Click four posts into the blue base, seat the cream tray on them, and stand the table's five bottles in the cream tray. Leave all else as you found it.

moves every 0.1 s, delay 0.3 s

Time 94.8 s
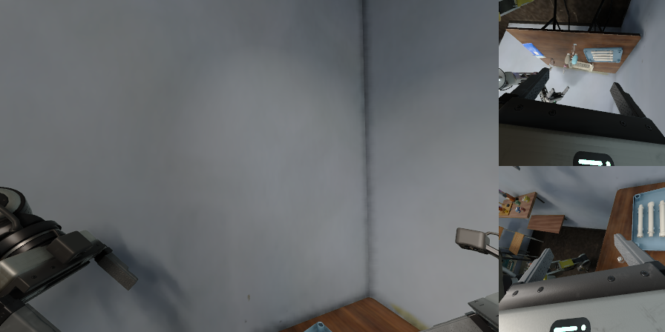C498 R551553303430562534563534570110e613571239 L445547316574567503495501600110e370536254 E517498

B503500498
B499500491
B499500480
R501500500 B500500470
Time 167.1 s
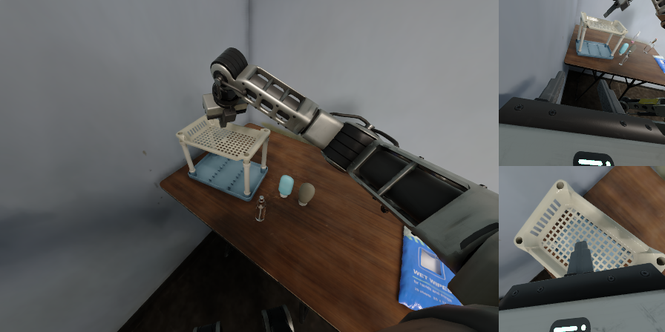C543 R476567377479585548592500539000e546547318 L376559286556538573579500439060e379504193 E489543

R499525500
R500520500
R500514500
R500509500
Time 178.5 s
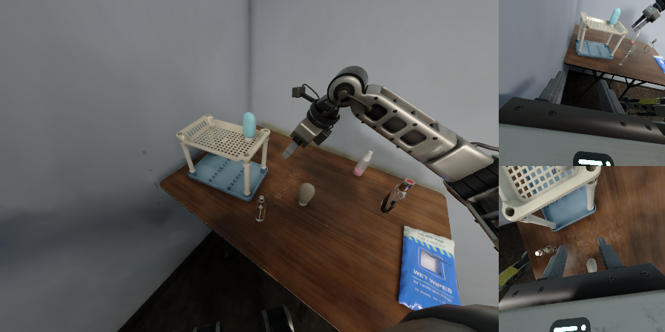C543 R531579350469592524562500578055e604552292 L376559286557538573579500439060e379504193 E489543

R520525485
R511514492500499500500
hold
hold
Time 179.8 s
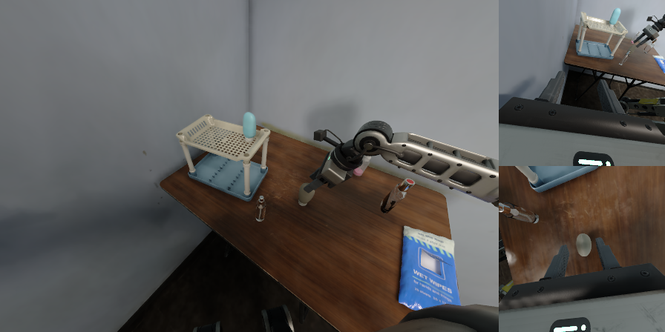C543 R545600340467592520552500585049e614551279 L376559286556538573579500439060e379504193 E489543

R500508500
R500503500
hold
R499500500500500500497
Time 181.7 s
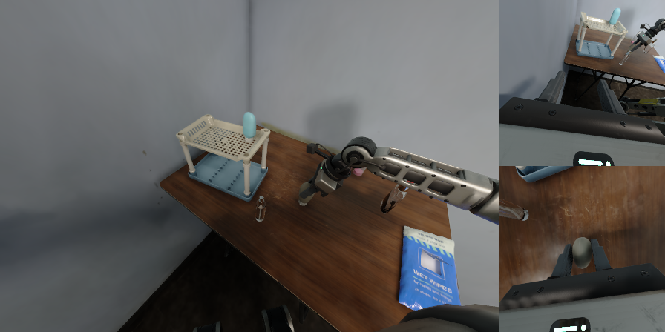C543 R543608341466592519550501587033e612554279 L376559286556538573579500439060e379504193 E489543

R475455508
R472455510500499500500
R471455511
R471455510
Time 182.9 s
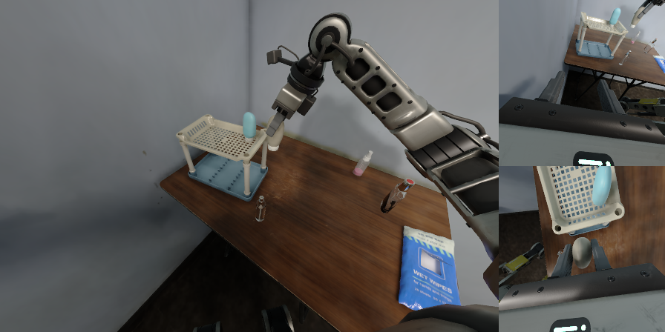C543 R509554353466593518548501588033e580543313 L376559286556538573579500439060e379504193 E489543

R448498518
R449500518500499500500
R454505516
R462509513501499500500
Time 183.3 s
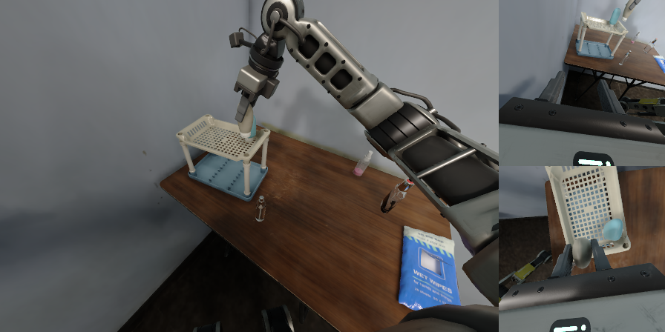C543 R487550361466592517547501588033e560536320 L376559286556538573579500439060e379504193 E489543

R476514509
R489516505
R497512502
R500504501
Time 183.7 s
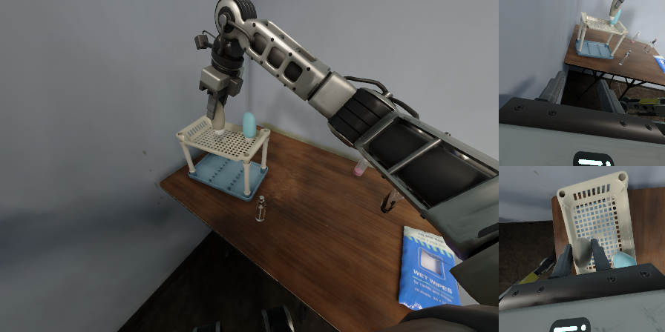C543 R471554366467593517545500589033e544533320 L376559286556538573579500439060e380504193 E489543

hold
R500500500500500501500
R500500500
R500501500
R500508500
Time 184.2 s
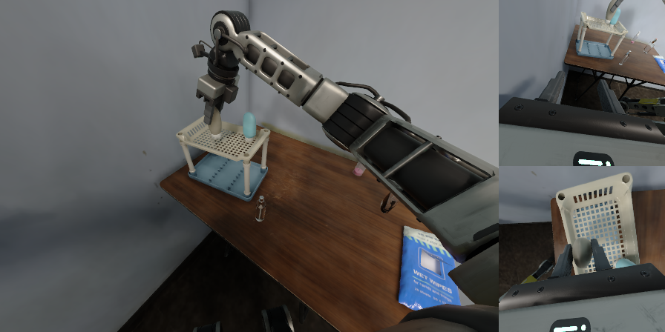C543 R470557367466592517545500589033e544535320 L376559286556538573579500439060e379504193 E489543

R500516499
R500520499501500501500
R500519500
R500515500
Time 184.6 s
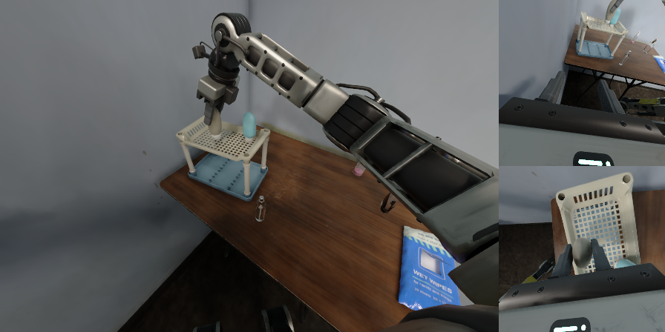C543 R470559367465592517546501589033e545537320 L376559286556538573579500439060e379504193 E489543

R500510500
hold
hold
hold
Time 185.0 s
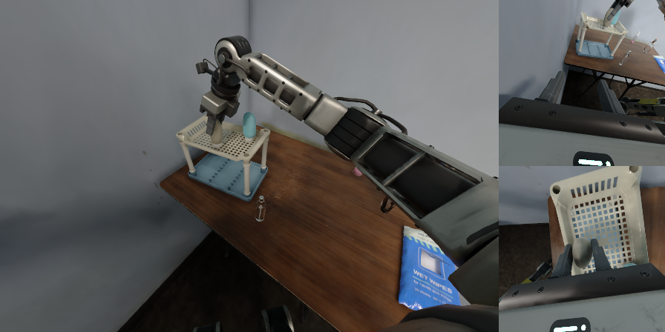C543 R470567367465592518545500589033e547541320 L376559286556538573579500439060e379504193 E489543

R500502500499500500515
hold
hold
R500499500
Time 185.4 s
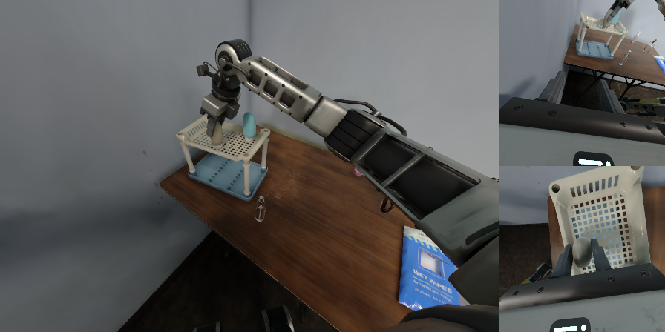C543 R470567367464592518546501589047e547541320 L376559286556538573579500439060e379504193 E489543

hold
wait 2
R502488499
R503475499
R504465498
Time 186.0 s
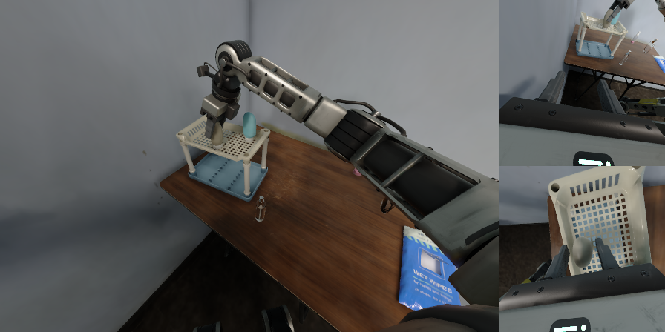C543 R470567367464592517545501589048e546541320 L376559286556538573579500439060e379504193 E489543

R506462495
R512471489
R518486482500500499503e518503500
R524506474e528518498
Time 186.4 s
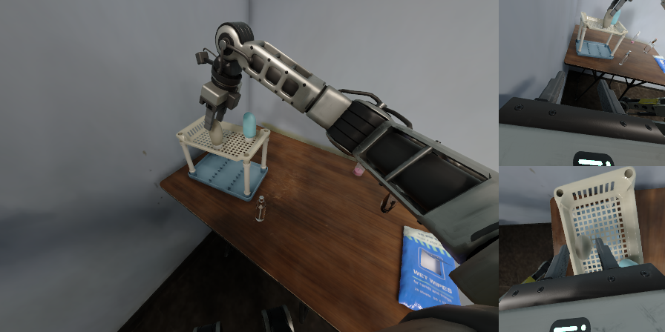C543 R472556366464592517546501589048e547534320 L376559286556538573579500439060e379504193 E489543

R529520468500500500500
R532527464
R531528464500500500503
R528527466
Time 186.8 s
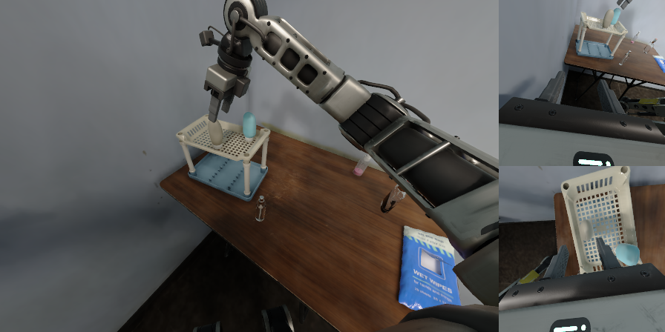C543 R480553356465592518546500589051e559540320 L376560286557538573579499439060e379504193 E489543

R525525470
R521522476
R517520480
R514522484
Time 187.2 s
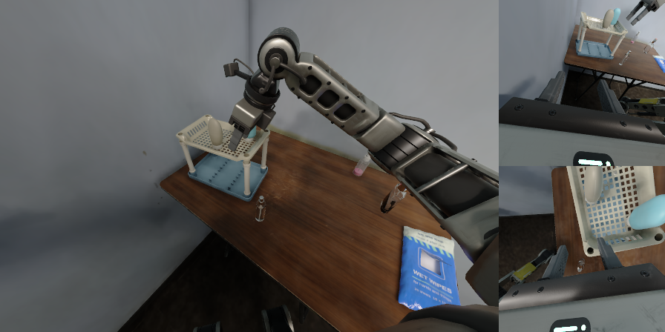C543 R493564341465592519546500589054e575549313 L376560286557538573579500439060e379504193 E489543

R512526486
R513533486
R514537484
R513536484
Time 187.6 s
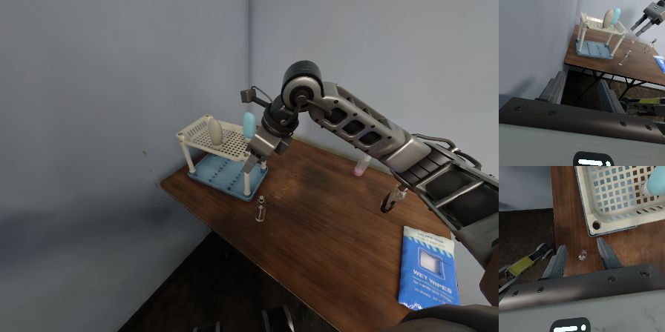C543 R500574333465592518546500589054e584555307 L376560286557538573579500439060e379504193 E489543

R511531487
R507518493
R502506497
hold
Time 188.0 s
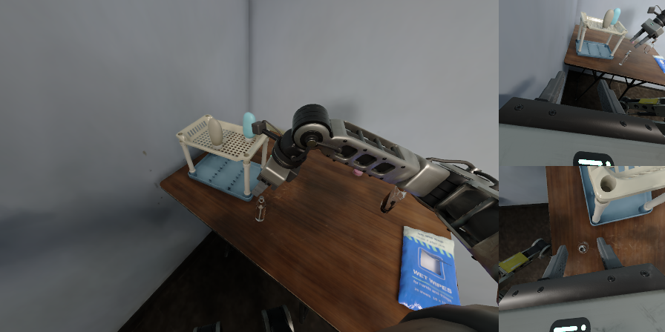C543 R506589326465592518546500589054e592561299 L376560286557538573579500439060e379504193 E489543

R500500500
R500501501
R499509501
R498518501499500500497
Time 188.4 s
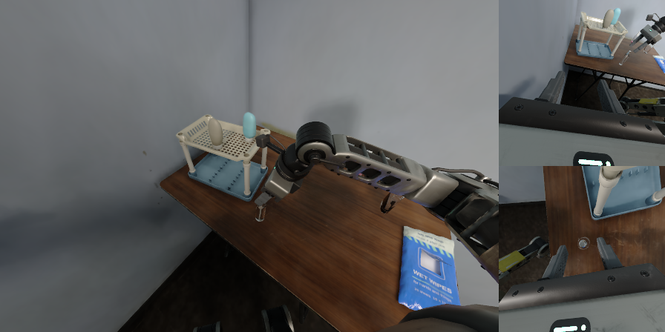C543 R507592325465592518546500589054e593561298 L376560286556538573579500439060e379504193 E489543

R497526501
R497531501500500499497
R498530501
R498526501500500500497
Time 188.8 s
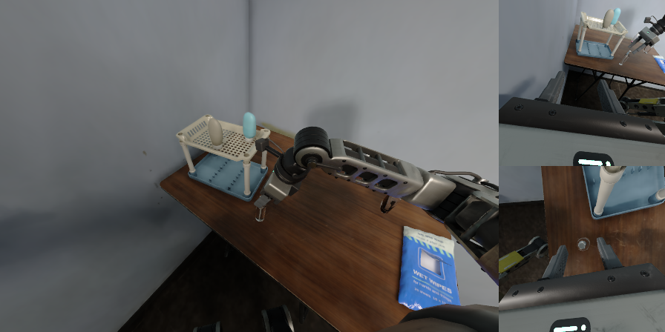C543 R506597326465592517546501589051e593564296 L376560286556538573579500439060e379504193 E489543

R499519501
R499512501500500500497
R499506500
hold
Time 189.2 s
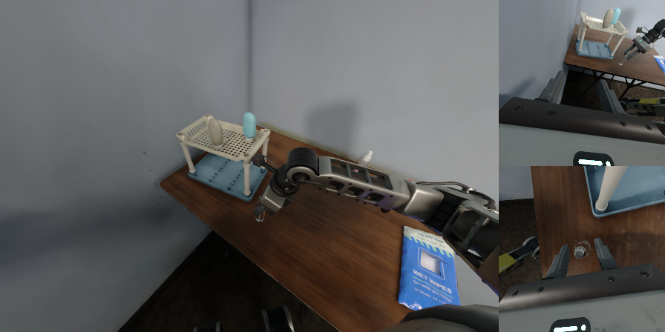C543 R505610326465592517546501589045e592568294 L376560286556538573579500439060e379504193 E489543

hold
R500500500500500500497
hold
R500500500500500500497
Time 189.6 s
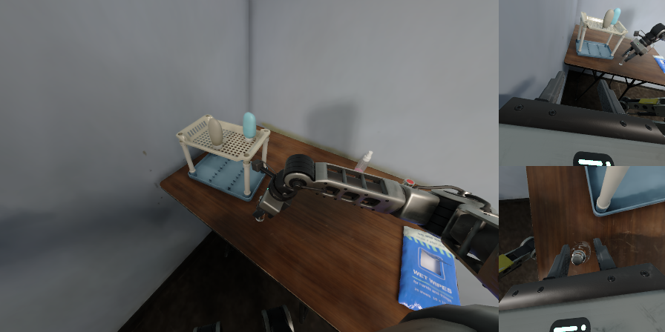C543 R505612326466592517545501589042e592568294 L376560286556538573579500439060e379504193 E489543

hold
R500499500500500500497
hold
R500500500500500500497
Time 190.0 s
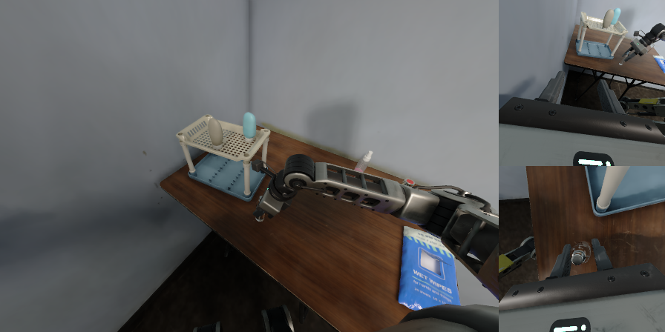C543 R505612326466592517545501589036e592568294 L376560286556538573579500439060e379504193 E489543

hold
R500500500500500500497
hold
hold
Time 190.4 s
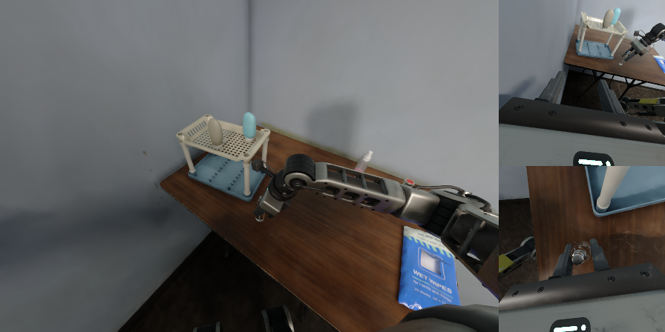C543 R505612326466592517545501589029e592568294 L376560286556538573579500439060e379504193 E489543

hold
R500488501
R499475502
R498462505500501500500
R496454508
R496450511500502500500
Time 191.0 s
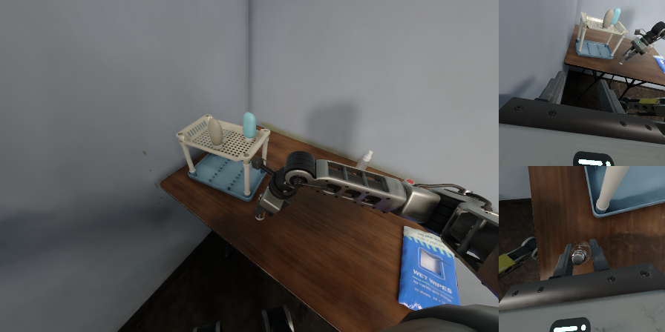C543 R505607326466592517546500589029e592567295 L376560286556538573579500439060e379504193 E489543

R495449512500502500500
R495449511500502500500
R495450511500502500500
R496455510500502500500
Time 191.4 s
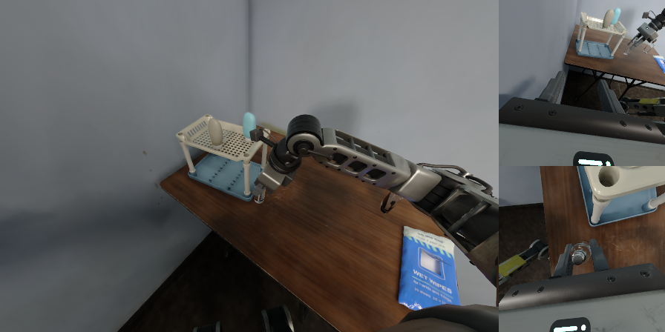C543 R503585331466592518548501588029e587559303 L376560286556538573579500439060e379504193 E489543

R496461510
R496467509500501500500
R496473509500502500500e491480510
R494476513500502500500e493477509
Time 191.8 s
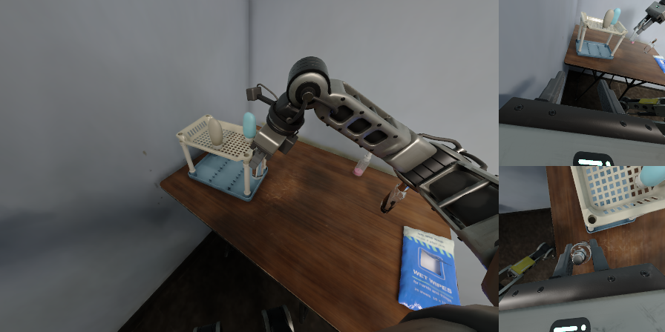C543 R501566335466592519550501587029e581550311 L376560286556538573579500439060e379504193 E489543

R492478519500503500500
R489479527501505500500
R486481533501506500500
R484480540500506501500
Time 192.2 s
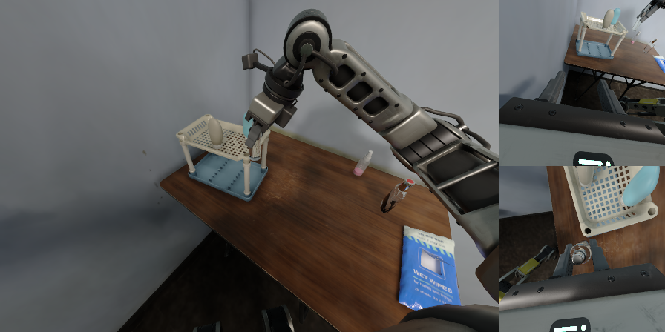C543 R499554341467592520553501585029e576541315 L376559286556538573579500439060e379504193 E489543

R482479544500507501500
R481480545501508500500
R481485545501508500500
R482499544501507500500
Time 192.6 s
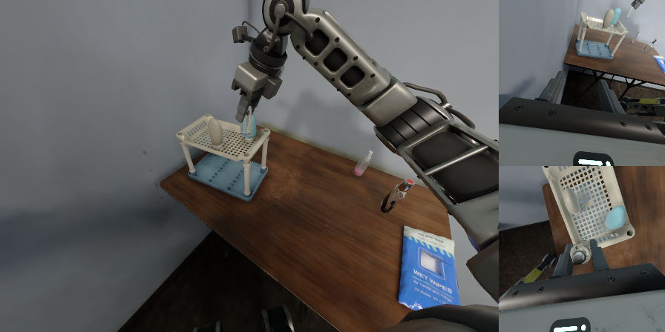C543 R492545358469592522561501579029e565533319 L376559286556538573579500439060e379504193 E489543

R483514541501507500500
R485527536501506500500
R488535530501505500500
R492533521501503500500
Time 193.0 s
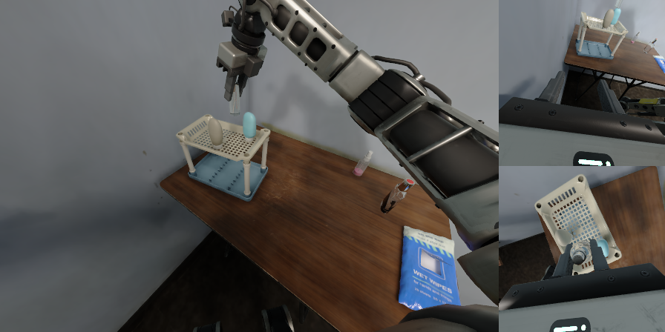C543 R484545377472592526569501572029e549526321 L376559286556538573579500439060e379504193 E489543

R495525512501502500500
R498513506
hold
hold
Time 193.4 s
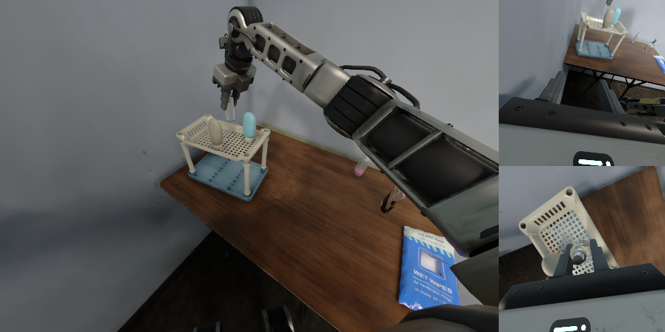C543 R481557386474592528573500568029e542528320 L376559286556538573579500439060e379504193 E489543

hold
R500508499500500501500
R500517499500501501500
R501521499
R500520499
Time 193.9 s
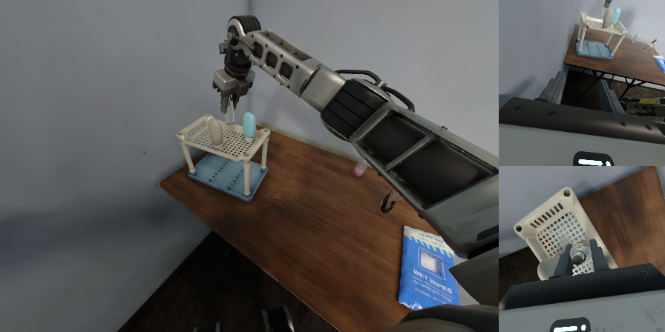C543 R481559387473592528573500568029e542530320 L376559286556538573579500439060e379504193 E489543

R500515500
R500510500
hold
R500502500
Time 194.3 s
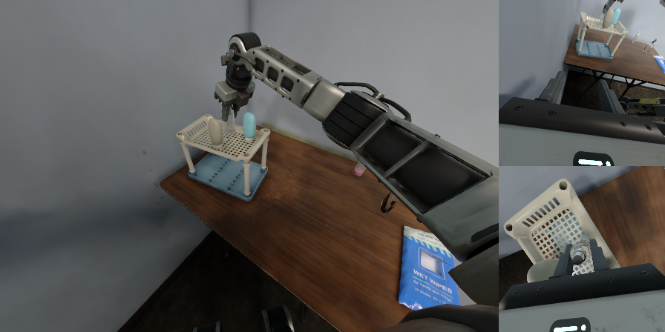C543 R481568386473592528574501568029e544535320 L376559286556538573579500439060e379504193 E489543

hold
hold
R500502500500500500515
hold
hold
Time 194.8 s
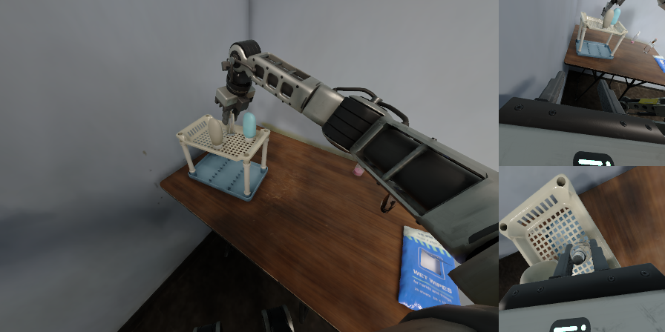C543 R481569386473592528574501568029e544535320 L376559286556538573579500439060e379504193 E489543

hold
hold
hold
hold
